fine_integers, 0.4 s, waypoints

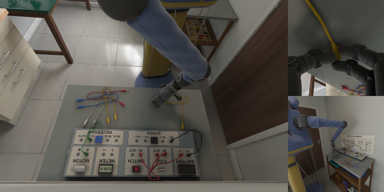R 559 -256 14, -14 -35 -93, 72 -68 15, 0, tips 0 -12 158, 15 12 160, -15 3 156. Base. Camera 961 -482 793, -49 17 -86, 21 97 8
55919,-25632,1383,26223,10835,-3847,0,0,-1175,15822,1517,1242,16015,-1517,259,15625,0,0,0

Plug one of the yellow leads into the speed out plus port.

56024,-25151,4617,26164,10802,-3885,0,0,-875,15622,1517,539,15717,-1517,427,15779,3,4,1
